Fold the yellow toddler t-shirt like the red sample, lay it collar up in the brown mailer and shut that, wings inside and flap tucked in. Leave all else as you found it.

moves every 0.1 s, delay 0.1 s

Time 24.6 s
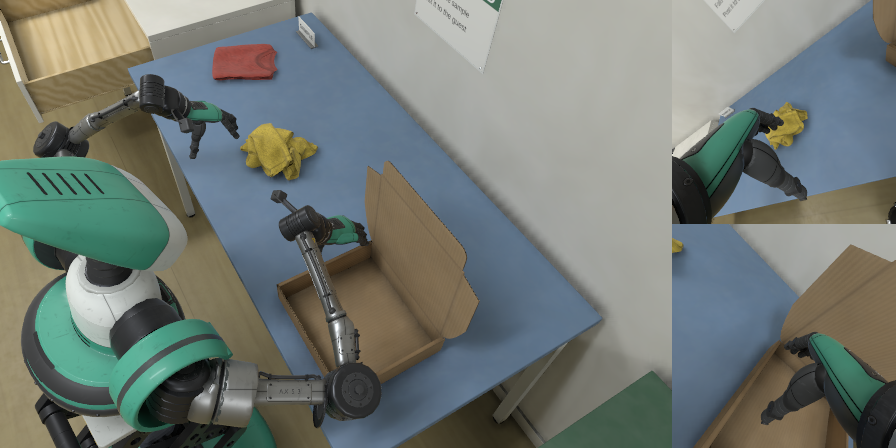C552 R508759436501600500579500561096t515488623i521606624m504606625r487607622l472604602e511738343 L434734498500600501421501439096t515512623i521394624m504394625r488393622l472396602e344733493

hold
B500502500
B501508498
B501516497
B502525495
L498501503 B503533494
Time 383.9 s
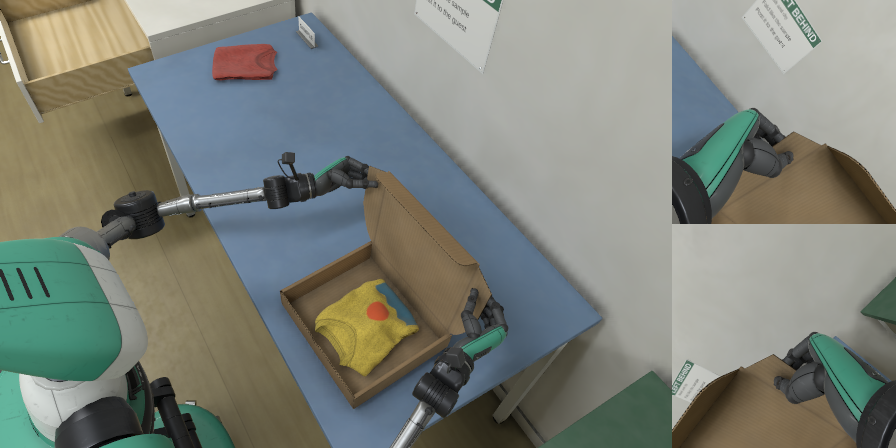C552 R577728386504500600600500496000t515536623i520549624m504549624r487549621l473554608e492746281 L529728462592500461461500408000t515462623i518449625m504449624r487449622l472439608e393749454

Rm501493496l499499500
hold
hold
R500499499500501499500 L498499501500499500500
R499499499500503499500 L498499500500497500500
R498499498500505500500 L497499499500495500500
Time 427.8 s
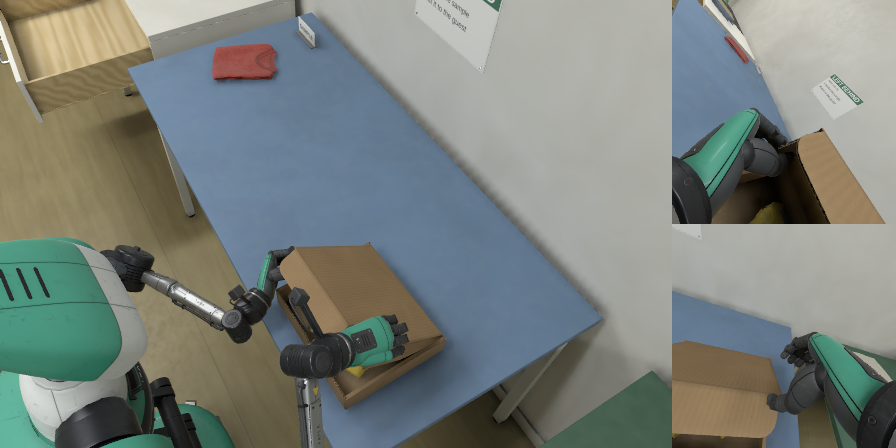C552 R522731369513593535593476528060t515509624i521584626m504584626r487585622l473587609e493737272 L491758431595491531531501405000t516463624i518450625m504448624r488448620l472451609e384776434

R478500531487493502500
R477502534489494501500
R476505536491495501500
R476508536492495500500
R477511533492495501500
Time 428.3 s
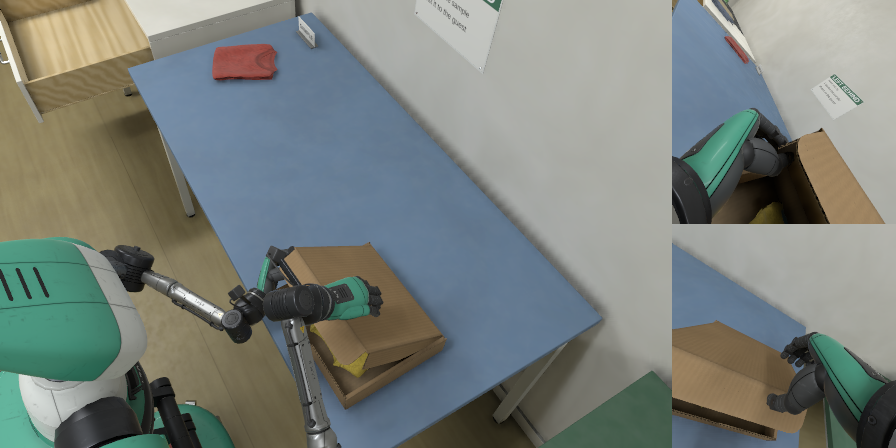C552 R510733386507599514589487544060t515509624i521584626m504584626r487585622l473587609e498732299 L491758431595491531531501405000t516463624i518450625m504448624r488448620l472451609e384776434

R479516524492496501500 Lt501477490i501510495
R483519513493496501500
R488518504
R492514498
R495508497500500500500
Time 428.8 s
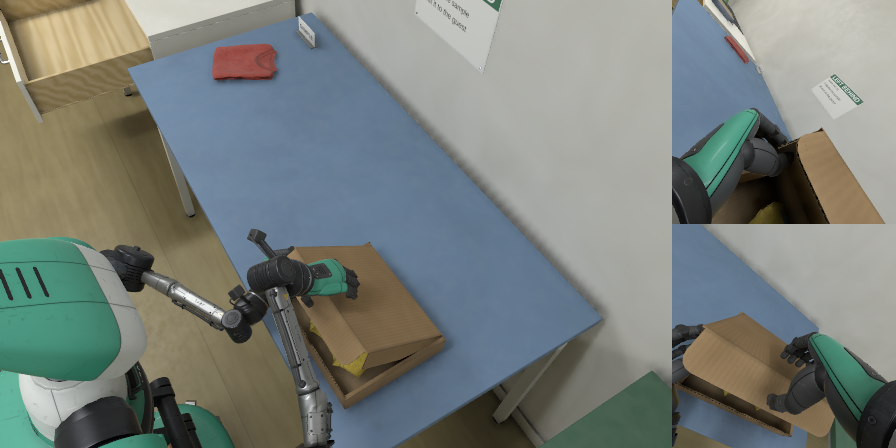C552 R501741395505600503586494551060t515509624i521584626m504584626r487585622l473587609e497733307 L491758431595491531531501405000t516462624i519450624m504448625r488447620l472451609e384776434

hold
hold
hold
Lt500489496i500506498m500504498r500501500
R500500500 Lt500499500i500500501m500501500r500501500e497504496
Re501497499 Lt500501500i500499500m500499500r500499500l500499500
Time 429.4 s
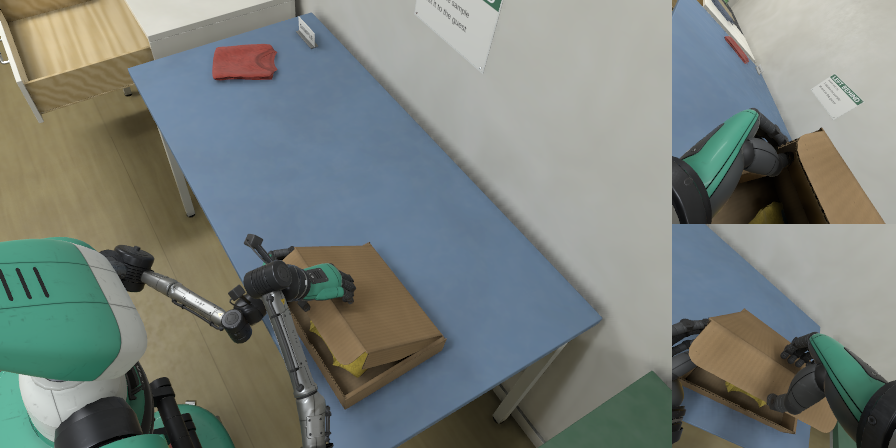C552 R500742394506600503586494551060t515509624i521584626m504584626r487585622l473587609e497734306 L491758431595491531531501405000t516463624i519449625m504448625r488447620l472451609e384776434

Lt500501500i500498500m500498500r500498500l500498500
Lt500501499i500497499m500497499r500497500l500497500
Lt500502500m500497500r500496500l500496500
R500500500 Lt500508500i500490500m500490500r500491501l500490500
Lt500510500i501487501m500488501r500490501l500482500
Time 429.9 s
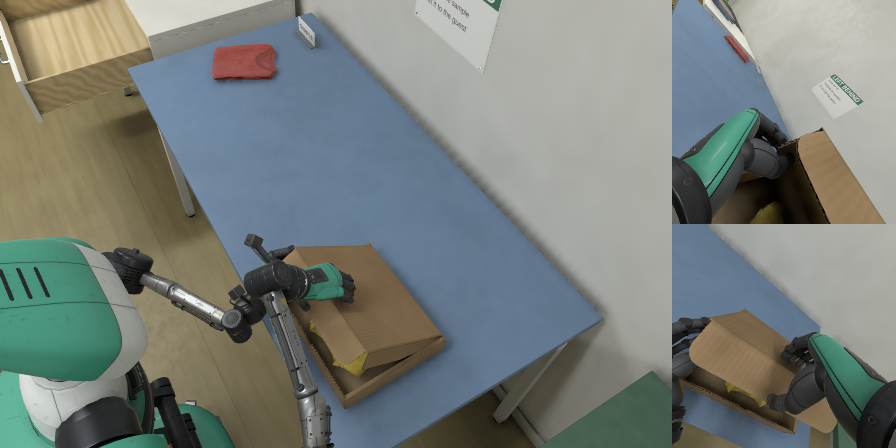C552 R501742394506600503586494551060t515509624i521584626m504584626r487585622l473587609e497733306 L491758431595491531531501405008t516467624i519444625m504443625r488442620l472446609e384777433

Lt499507500r500491501l500485500
Li502494500r500494500
Li501498500r500497500
hold
hold
Le497504495
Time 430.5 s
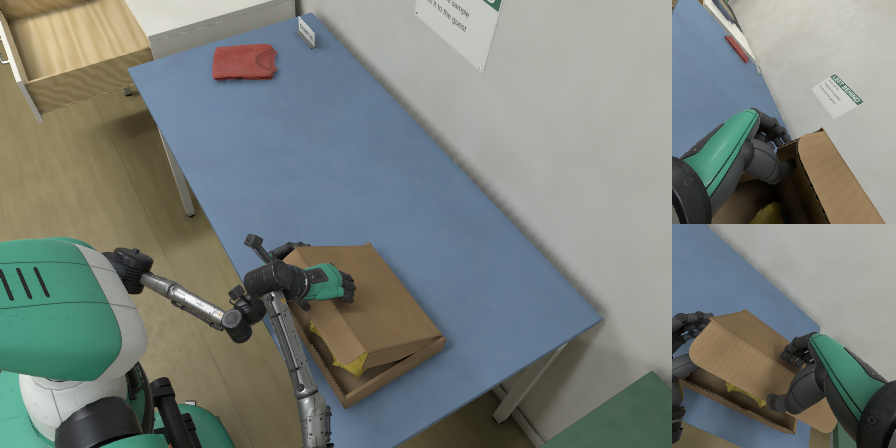C552 R501742394506600503586494551060t515509624i521584626m504584626r487585622l473587609e497733306 L491758431595491531531501405026t515474624i521433625m504433625r488432621l472431609e384777433

R499501499m501500499
L499500500
R499501499
R499501500
R499501500
Ri500499500m500499501
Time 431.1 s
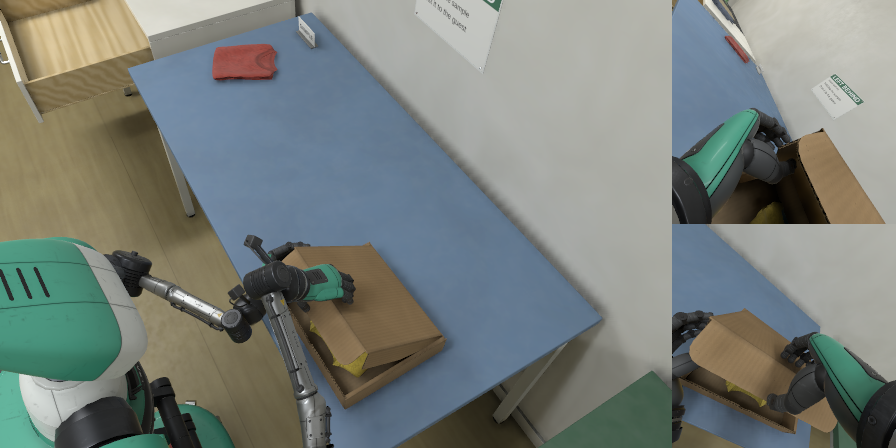C552 R500743394506600503586493551061t515509624i521585625m505585625r487585622l473587609e497733306 L491758431595491531531501405026t515474624i521433625m504433625r488432621l472431609e383778432

hold
Rm499499501
hold
L498499499
Rm500499500 L495499497
L490500494
L486500491
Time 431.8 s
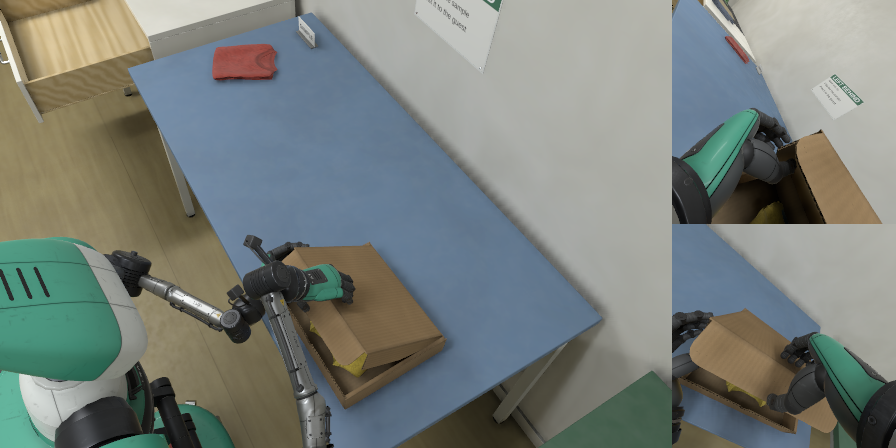C552 R500743394506600503586494551061t515509624i521584625m504585626r487585622l473587609e497733306 L490758430595491531531501405026t515474624i521433625m504433625r488432621l472431609e382778432

Rm500498500 L483501490
L481500489
L480500489
L479500491
L479501495e480503496
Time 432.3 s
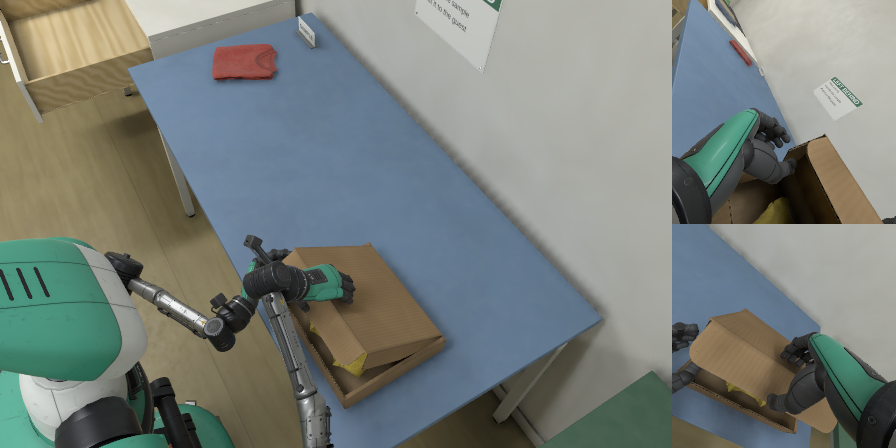C552 R500743394506600503586494551061t515509624i521584625m504585626r487585622l473587609e497733306 L481759425595491531531501405026t515474624i521433625m504433625r488432621l472431609e375779431

Rm500498499 L480501502e477502497
L483500509
L486498516
Rm500499500 L490498519
L492497518
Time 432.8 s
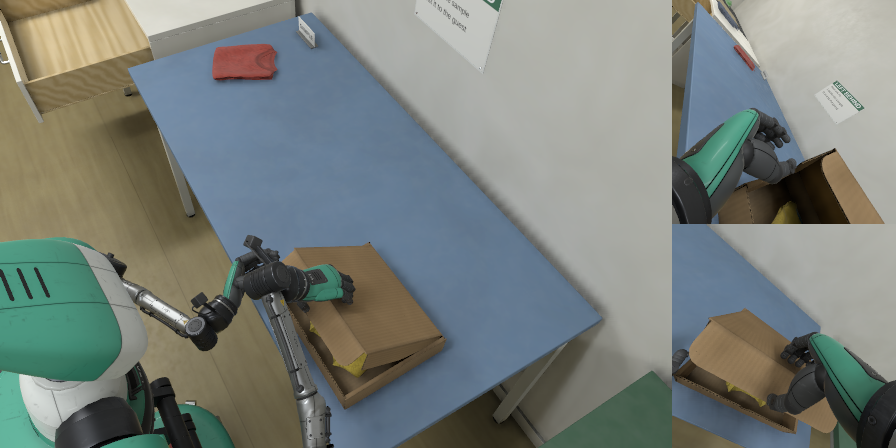C552 R500743394506600503586494551060t515509624i521584625m504584625r487585622l473587609e497734306 L472759428595491531531501405026t515474624i521433625m504433625r488432621l472431609e366778432

L493498514e487494504
L494498510e488497499
L496499507e492499498
hold
Rm500500501
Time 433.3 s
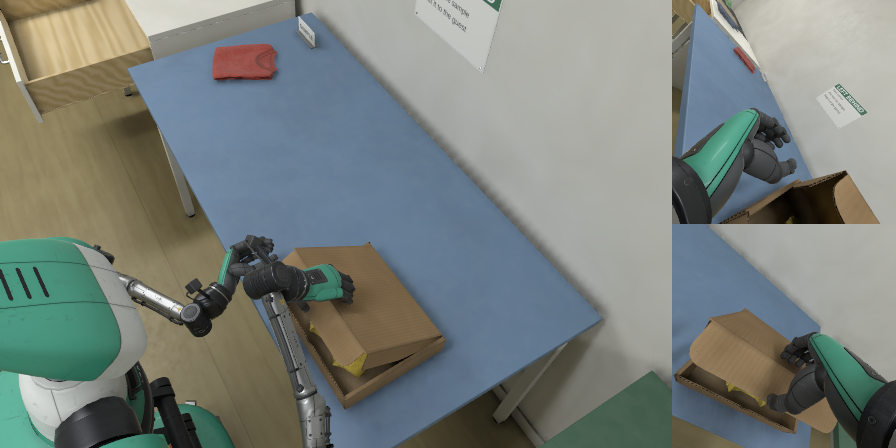C552 R500743394506600503586494551060t515509624i521584625m504584625r487585622l473587609e497733306 L469758434595491531531501405026t515474624i521433625m504433625r488432621l472431609e360775435

hold
hold
R499501499
R499502499m500500499
R498504499501500499500
R497505498501500498500
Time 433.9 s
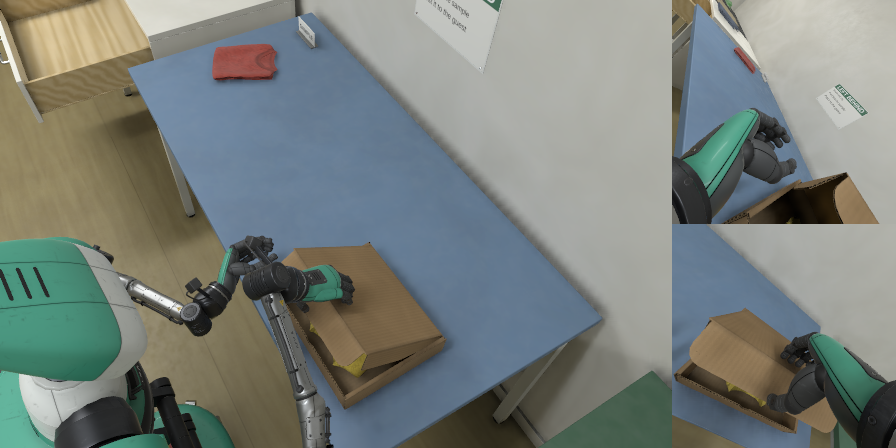C552 R500743394506600503586493551060t515509624i521584625m504585625r487585622l473587609e497734306 L469758435595491531531501405026t515474624i521433625m504433625r488432621l472431609e360775435

R496506498501500498500
R497506498501500498500
R497505498501500498500
R497505498501500498500
R497506498501500499500
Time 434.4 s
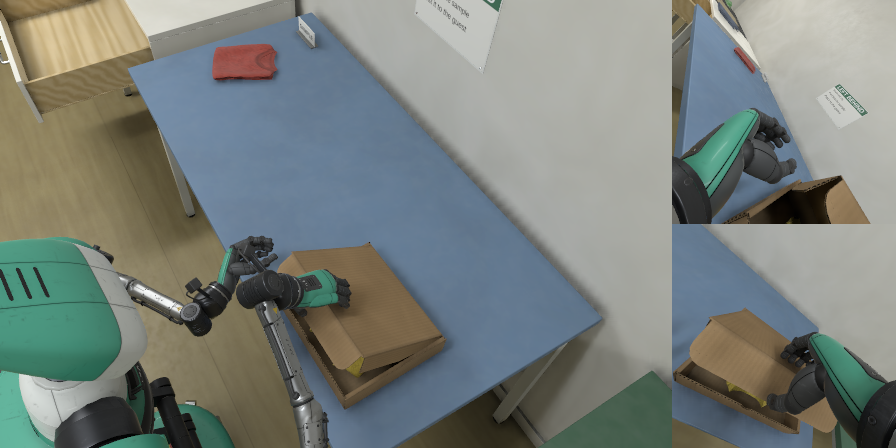C552 R498746393510599506586488550061t515509624i521584625m504585625r487585622l473587609e497736303 L469758435595491531531501405026t515474624i521433625m504433625r488432621l472431609e360775435

R497506498501500499500m500499501
R497506498501500498500
R497506498501500498500m501499501
R497506498501500498500
R497506498501500499500
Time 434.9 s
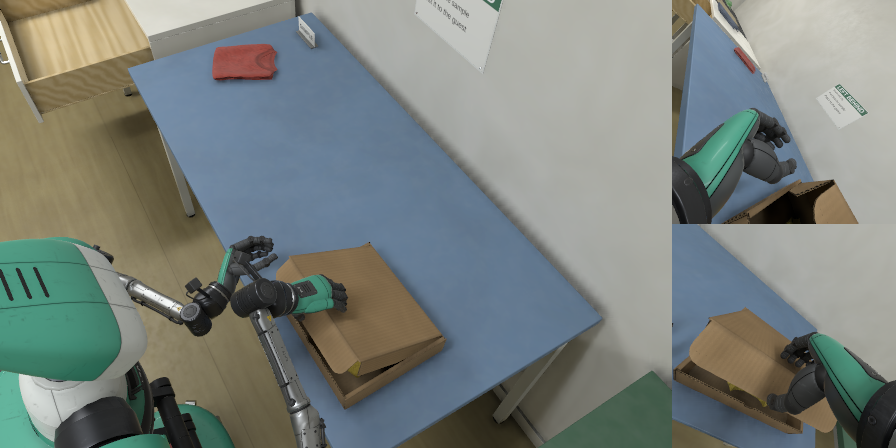C552 R497749392514599508585484550061t515509624i521584625m504585626r487585622l473587609e497738302 L469758435595491531531501405026t515474624i521433625m504433625r488432621l472431609e360775435

R497506499501500499500m500498500
R497506499501500499500
R497506498501500498500
R498506498501500498500m500498499
R498506498501500498500
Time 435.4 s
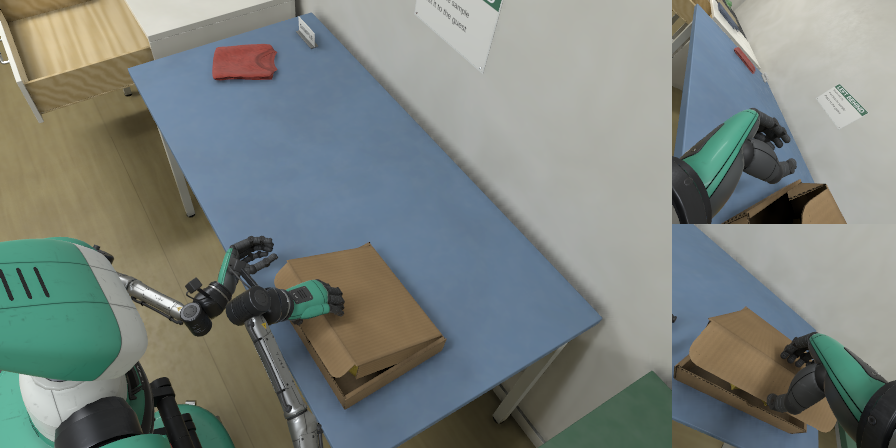C552 R496752391517598509585481550061t515509624i521584625m504585626r487585622l473587609e496739300 L469758435595491531531501405026t515474624i521433625m504433625r488432621l472431609e360775435

R498506499501500499500
R497506498501500499500
R497506498501500498500m499498500
R497506498501500498500
R498505499501500499500
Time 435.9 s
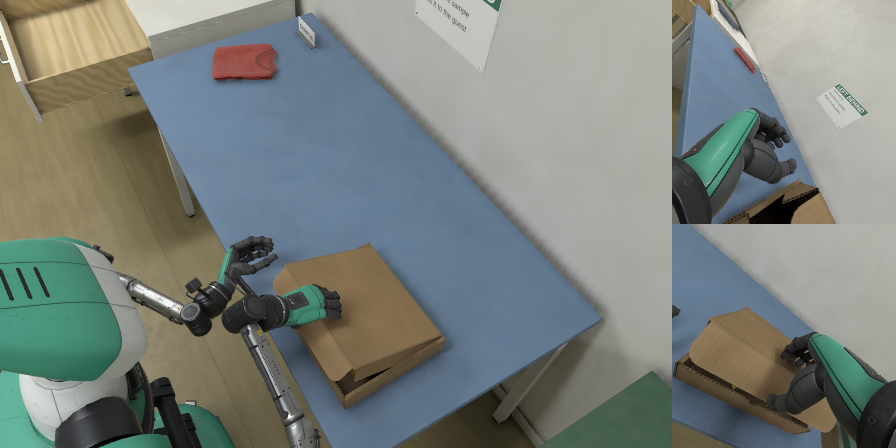C552 R495755391520597511584477550061t515509624i521584625m504585625r487585622l473587609e496741298 L469758435595491531531501405026t515474624i521433625m504433625r488432621l472431609e360775435

R499504499
Rm500498500
R500501500500500500500
hold
hold
L501497504502502502500t500496500i500504500m500504500r500503500l500504500
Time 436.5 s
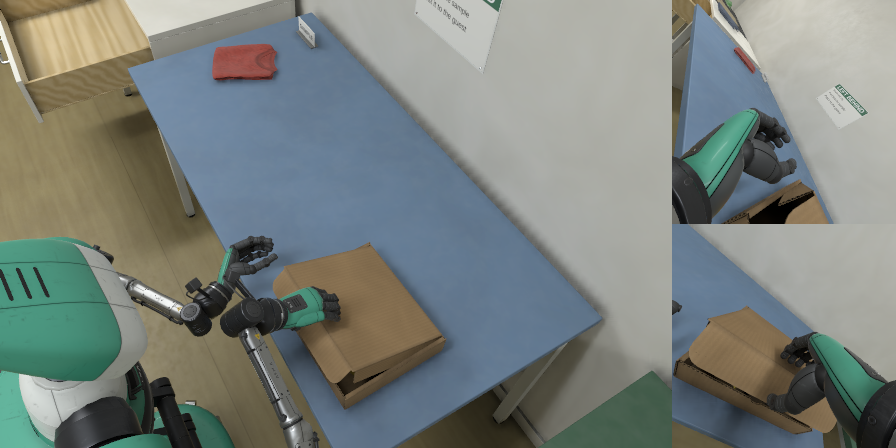C552 R495756390521597512584476549060t515509624i521584625m504584625r487585622l473587609e496742298 L469758435595491531531501405026t515474624i521433625m504433625r488432621l472431609e360775435

L501495508503504504500t500495500i500505500m500505500r500504500l500505500
L502493513505506507500t500495500i500505500m500505500r500504500l501505500
Rm501499501 L503492516506507510500t500496500i500505500m500505500r500504500l501505500
L504490518508508511500t500496500i500505500m500505500r500504500l500505500
L506489518508509512500t500496500i500505500m500505500r500504500l500505500
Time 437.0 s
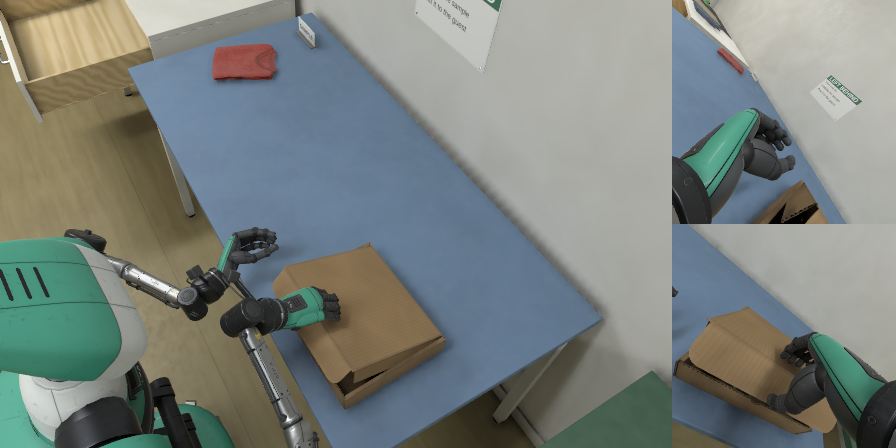C552 R495756390521597512584476549060t515509624i521584625m504584626r487585622l473587609e496742298 L471755441598501521520513403012t515468624i521440626m504440625r488438621l473438609e355766444

L508490517508510512500t500496500i500505500m500505500r500504500l500505500
Rm500499500 L509491516508510512500t500496500i500505500m500505500r500504500l500505500
L510493515508510513500t500496500i500506500m500506500r500504500l500505500
L512494514509510513500t500495500i500505500r500504500l500504500
L514495512509510512500t500495500r500504500
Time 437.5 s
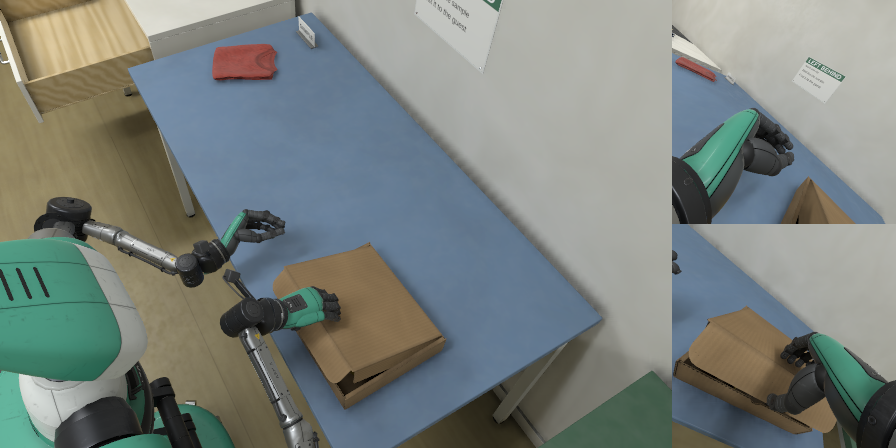C552 R495756390521597512584476549060t515509624i521584625m504584626r487585622l473587609e496742298 L476751448598521505499529404000t515462624i521448626m504448626r488444621l472446609e351750454

Rm500500499 L516497511508509512500t500495500r500505500
L518498510508509513500t501494498i500505498m500502499
L520498508508510513500t501489496i500507497m501503498
L521498507509510513500t501489495i499507497
L523498506509509512500t501494497i499505498m500501499
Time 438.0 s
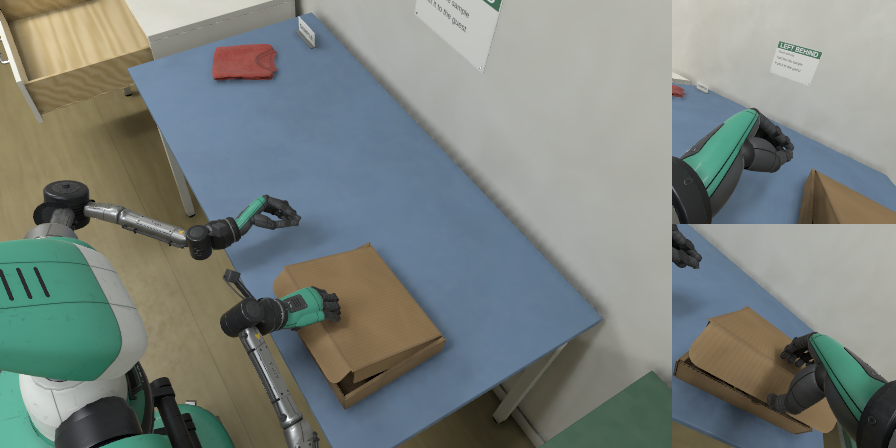C552 R495756391521597512584476549060t515509624i521584625m504584625r487585622l473587609e496742298 L484751452592540495478539411000t515458624i521449626m504450625r488449621l472447609e353744457

L525499505508509512500t501498499i499503499m500501500
L527500505508510512500i500503499
L528500504508510513500
L528500502509510513500t500497499e528494506
L529500501509510513500e530493506
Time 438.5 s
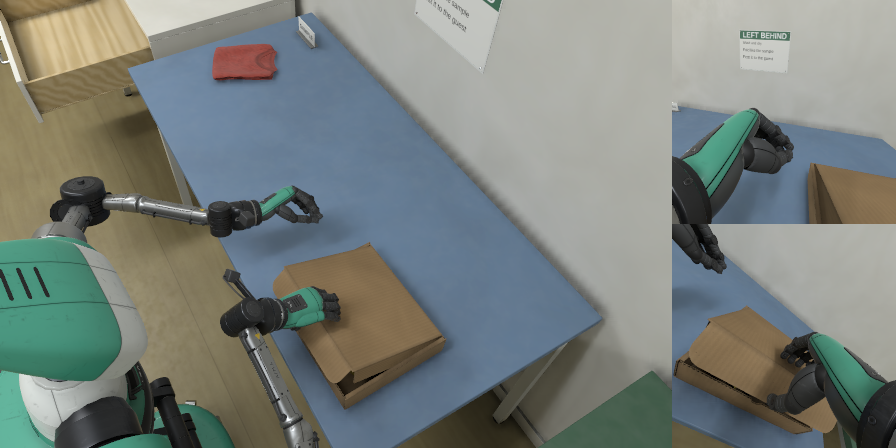C552 R495756391521597512584476549060t515509624i521584625m504584625r487585622l473587609e496742298 L498752455578561488453545424000t515459624i521449626m504451625r488449621l472447609e366743460

L530500501509510512500e532493504
L530501499508510512500e534493503
L530501498508509513500
L531503497509509513500
L533503495509510512500
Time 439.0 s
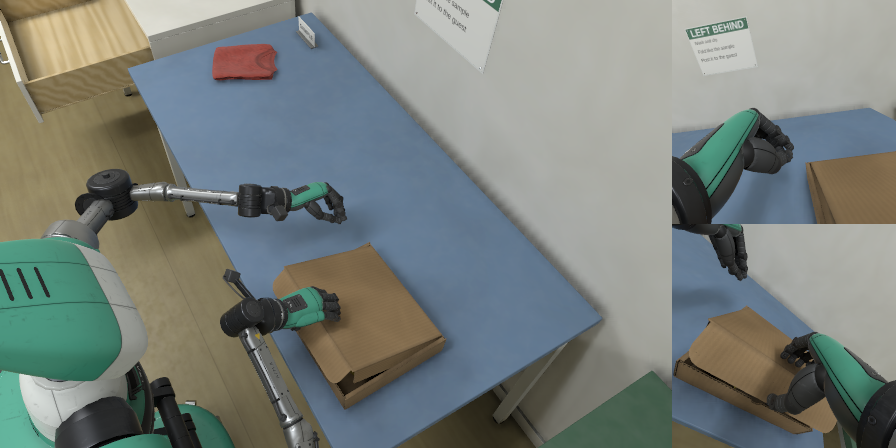C552 R495756391521597512584476549060t515509624i521584625m504584625r487585622l473587609e496742298 L513753455561578486432542440000t515459624i521449626m504451625r488449621l472447609e384739461

L535506492508510512500
L538508488508509512500
L539511484508509512500
L539512482508508511500t501496499
L537513481508508511500
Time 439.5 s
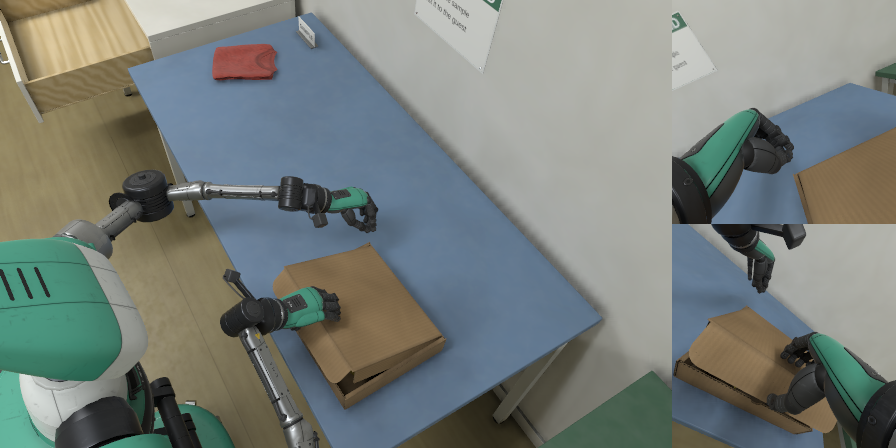C552 R495756391521597512584476549060t515509624i521584625m504584625r487585622l473587609e496742298 L531757449541591489416533458000t515459624i521449626m504451625r488449621l472447609e407735454

L536515480508508510500
L535516478508508510500
L534517476508508510500e544487464
L532518474507507510500t500497499
L530519474506506508500
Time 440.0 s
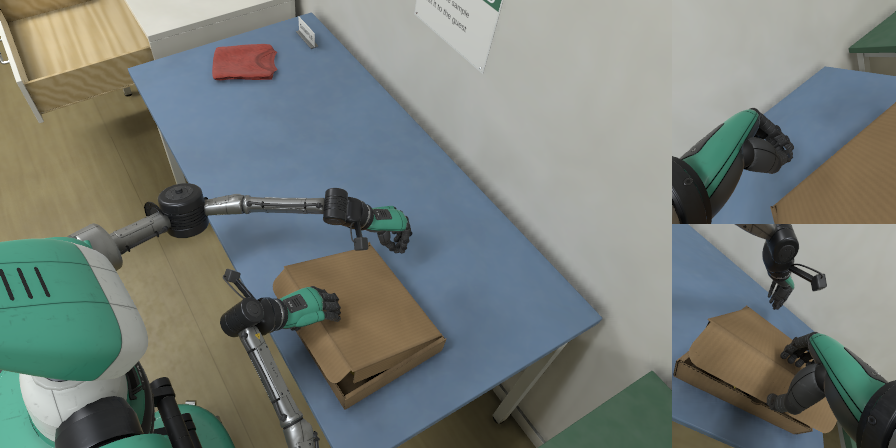C552 R495756391521597512584476549060t515509624i521584625m504584625r487585622l473587609e496742298 L548765438523597497406522474000t515459624i521449626m504451625r488449621l472447609e429729438

R499500499 L526521473505505507500
L524522474504504505500
Rm500500501 L517523477503502504500
L509525481503502503500
L502520488e508500475
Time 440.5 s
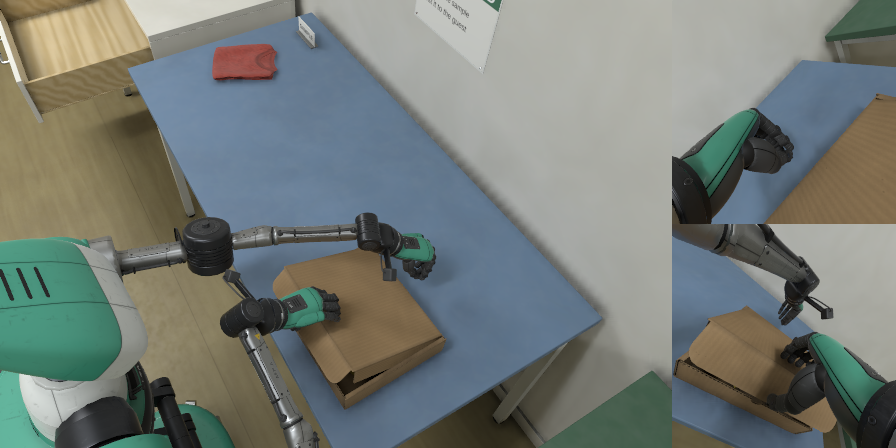C552 R495756390521597512584476549061t515509624i521584625m504585625r487585622l473587609e496742298 L557776427514599501403514482000t515459624i521449626m504451625r488449621l472447609e444725410

L497515492e495509513
L494511496
hold
Lt501496499
hold
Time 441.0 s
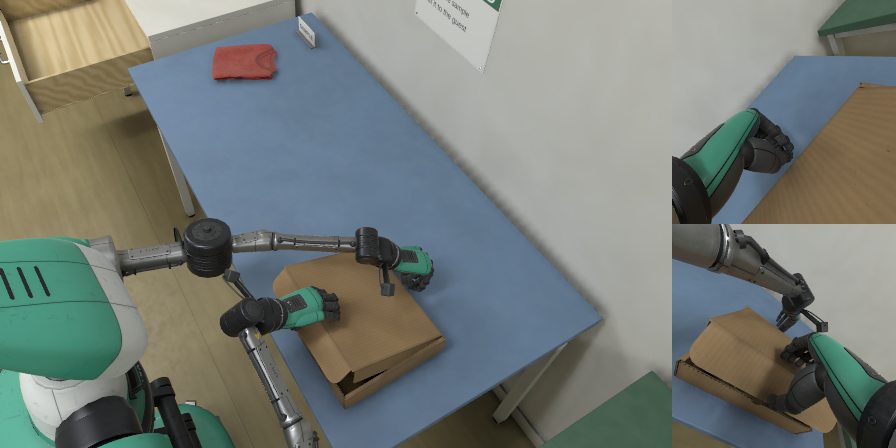C552 R495756391521597512584476549061t515509624i521584625m504585626r487585622l473587609e496742298 L556781425514599502403514482000t515459624i521449626m504451625r488449621l472447609e442729416

Rm499499499
Lt500497499
R500500501m499498499
R501500501m500499500 L499500499
R502501501 L498500499
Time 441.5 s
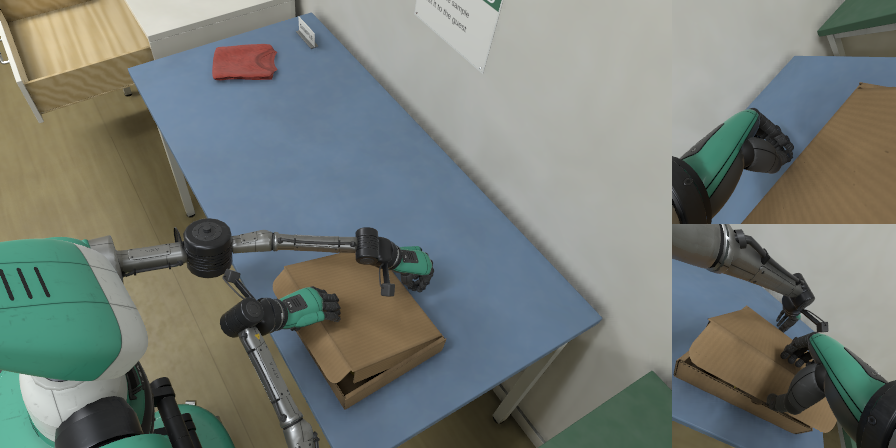C552 R495756391521597512584476549060t515509624i521584625m503584625r487585622l473587609e496742298 L556781424514599502403514482000t515459624i521449626m504451625r488449621l472447609e441729416

R504502502 L497500499
R505502503 L497499499
R505502503m501500500 L497500499
R504503503 L498500499
R505503503
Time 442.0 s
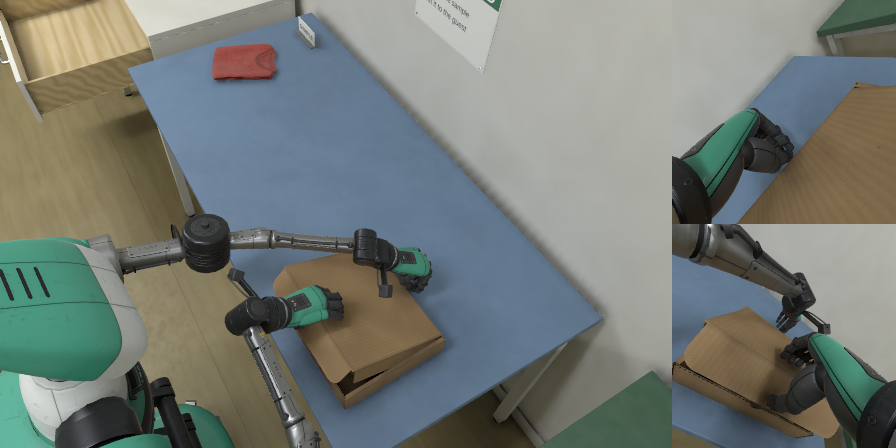C552 R497757392521597512584476549062t515507624i521584625m504584625r487585622l473587609e495742298 L555781424514599502403514482000t515459624i521449626m504451625r488449621l472447609e440729419

R505503503t500502500
R505503503t500503500
R505504503t500504500m500500501e501497499
R505504503t500503501 L499500499
R506504503t501507500i500498500m500498500r500494500l500494500
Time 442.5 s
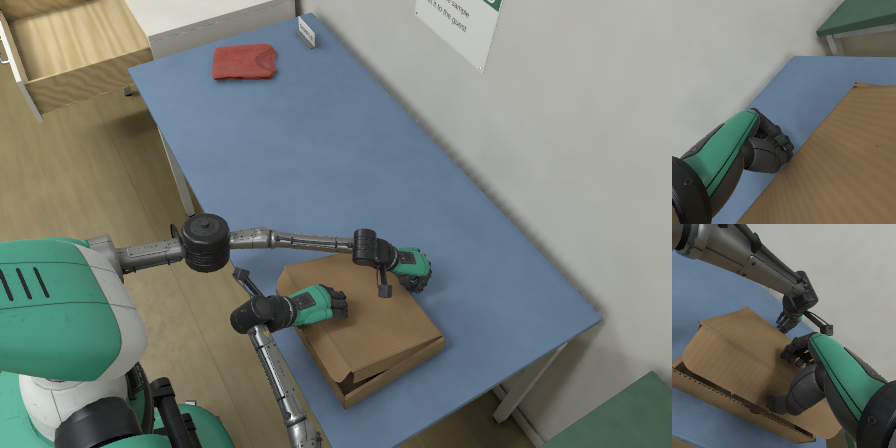C552 R499758393521597512584476549064t515505624i521584625m504585625r487585622l473587609e496741298 L555781424514599502403514482000t514458624i521449626m504451625r488449621l472447609e440729419

R505504503t501510500i500497500 L500500500
R505504503i500497500
R505504503
R506504503
Li500503499
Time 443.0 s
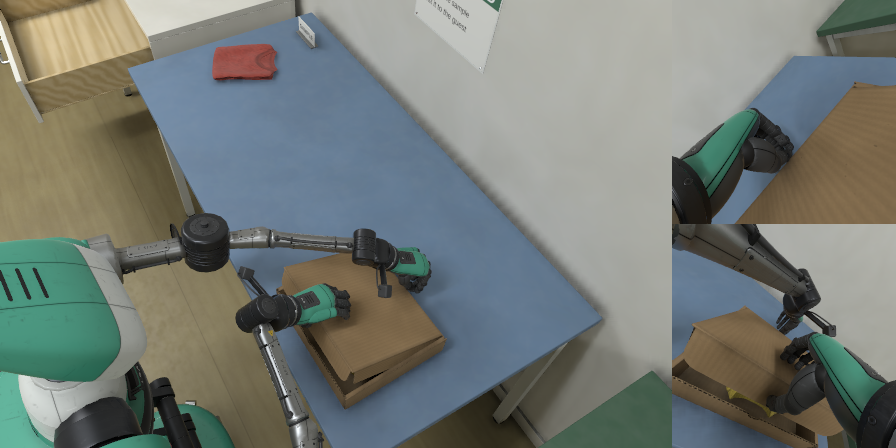C552 R501760394521597512584476549061t515507624i521581625m504583625r487579622l473581609e496742298 L555780424514599502403514482000t514458624i521448626m504450625r488449621l472447609e440729419

R504503502t500509500
Rt500508500
R502502501t500506500i500501500
Rt500505500m500500501
Rt500504500i500502500
R501502500500500500500t500503500m500501500
R501503500500500499500
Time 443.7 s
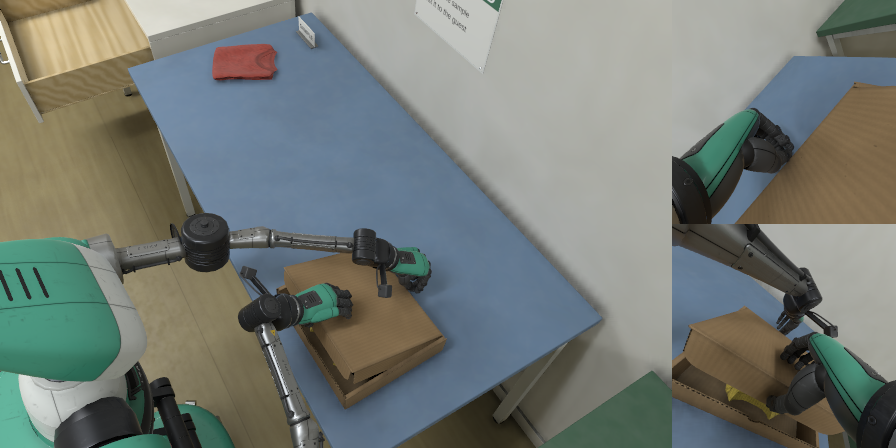C552 R502760395521597512584476549062t515506624i521583625m504584625r487579622l473581609e495742298 L555780424514599502403514482000t514458624i522448626m504450625r488449621l472447609e440729419

R501505500t500505500
R500506500501500498500t500508500i500498500m500499500
R500506499502500498500t501510500
R500507499502500497500
R500507500502500497500i500498500m500498500
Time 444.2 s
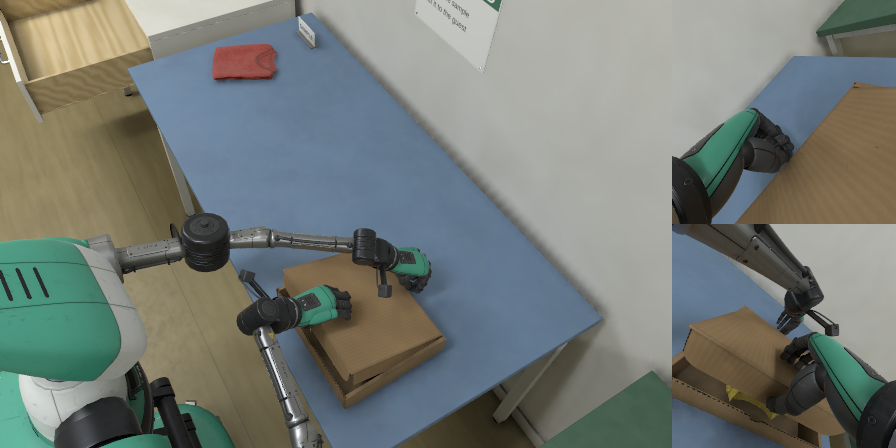C552 R502762395523596514583473549062t515506624i521583625m504584625r487579622l473581609e495743297 L555780424514599502403514482000t514458624i522448626m504450625r488449621l472447609e440729419

R500508500502500497500t500507500i500499500m500499500
R500507499502500497500t500505500i500501500
R500508499t500504500
R500508499501500498500m500501500
R500507499502501497500t500503500
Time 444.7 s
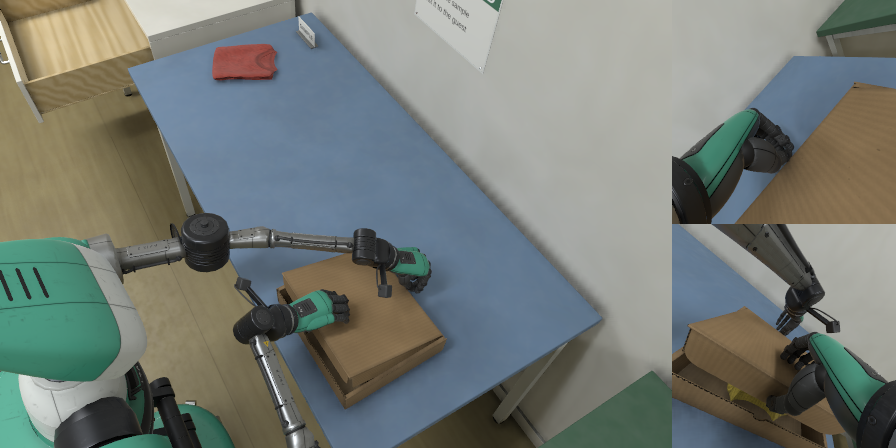C552 R501765394528595516581468549062t515506624i521583625m504583625r487579622l473581609e494745295 L555780424514599502403514482000t514458624i522448626m504450625r488449621l472447609e440729419

R499507499502501497500
R499507500502500497500t500505500
R500508500502500497500t500507500i500499500m500499500
R500507500502500497500t500508500i500498500
R500506499
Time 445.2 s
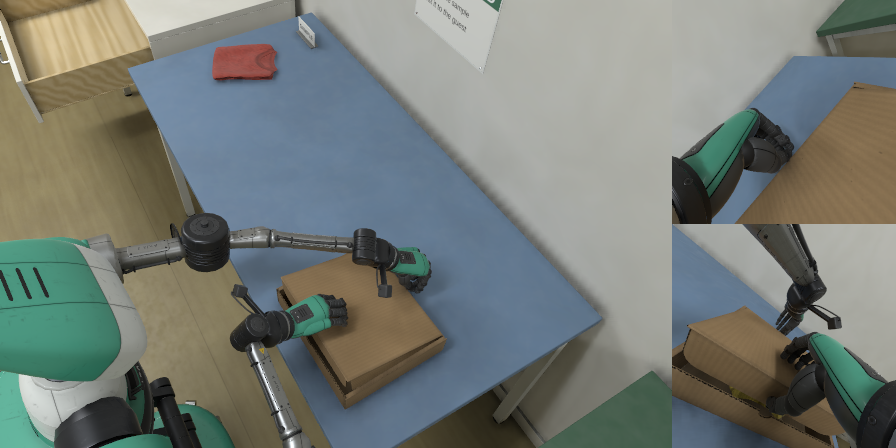C552 R501768394532593519580462547064t515505624i521583625m504584625r487579622l473581609e494747294 L555780424514599502403514482000t514458624i522448626m504450625r488449621l472447609e440729419

R500505500501500498500
R501504500t500506500i500499500
Rt500505501
Rt500504501i500501500
Rm500500501
R501501500t500508500i500499500m500499500
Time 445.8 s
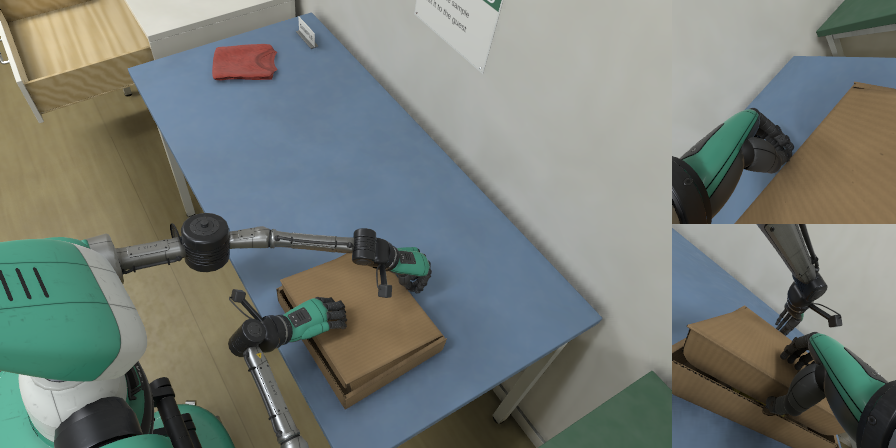C552 R500770394535592520579460547063t515505624i521583625m504584625r487579622l473581609e493748293 L555780424514599502403514482000t514458624i522448626m504450625r488449621l472447609e440729419

Rt500511500i500497500
R500500500
R499500499m500498500
R498499498t500509500
R497499497500500501500m500497500
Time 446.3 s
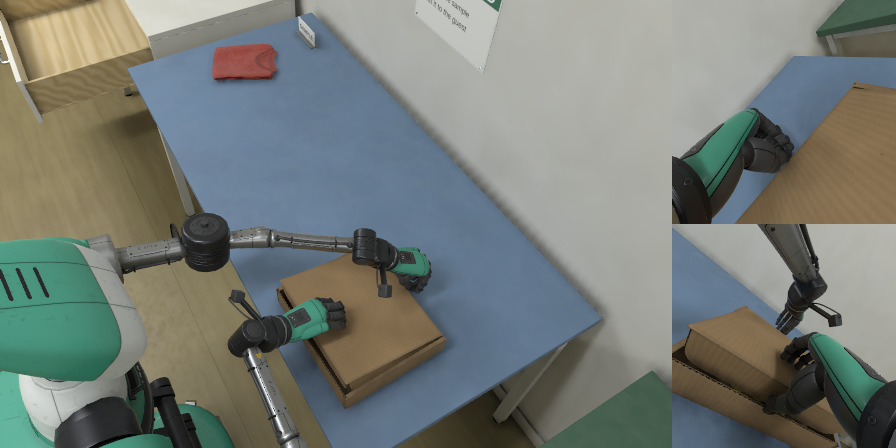C552 R500770394535592520579460547061t515507624i521583625m504584625r487579622l473581609e493748293 L555780424514599502403514482000t514458624i522448626m504450625r488449621l472447609e440729419

R496498497t500507500m500497500
R495499497t500507500i500497500r500499500l500499500
R495499497499500501500t500505500i500498500
R495500497t500503500i500499500m500498500
R495500497m500499500e501497500
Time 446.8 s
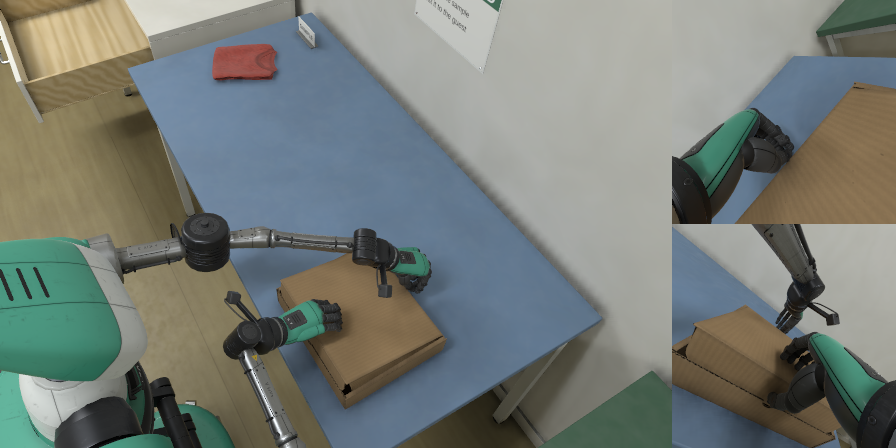C552 R497769392534592520579461547056t515512625i521582625m504584625r487578622l473580609e493748292 L555781424514599502403514482000t514458624i522448626m504450625r488449621l472447609e440729419

R494501497t500499500i500501500
R494500497t500497500i500503500m499500500r500506500l500506500
R494500496r500507500
R495500497r500507499l500505500
Rr500503500l500502500
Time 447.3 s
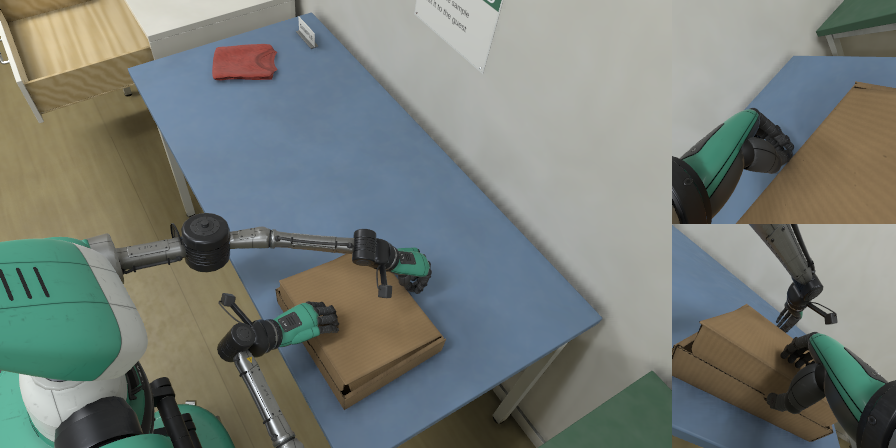C552 R495769391534592520579461547060t515510625i521585625m504586625r487584622l472586609e493748292 L555781424514599502403514482000t515458624i522448626m504450625r488449621l472447609e440729419

hold
R500500500i500499500m501498500r500499500
R499500500500500500500m501497500
R498501499
R497502498m500497499
R496503498
R496505498m500496499
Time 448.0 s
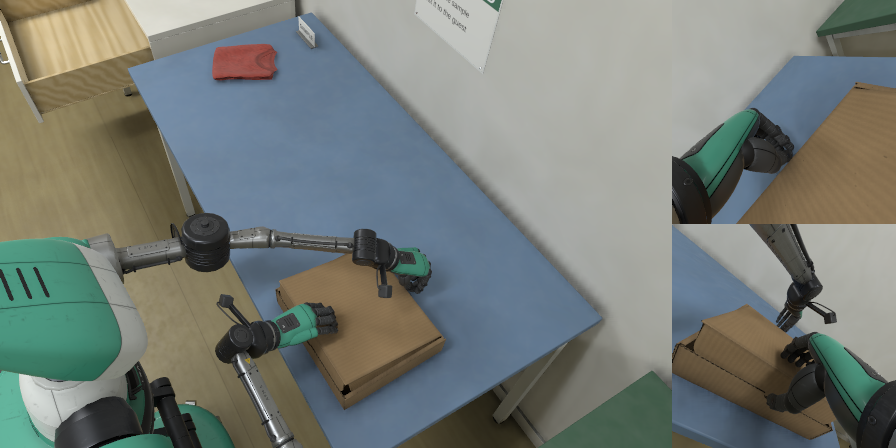C552 R494769390534592520579461547061t515509625i521585625m504586625r487585621l472587609e493748292 L555781424514599502403514482000t515458624i522448626m504450625r488449621l472447609e440729419

R495505498m500496500 Lt501497499i499504499
R496505498
R497505498m500496500
R498507499
R498507499m500495500
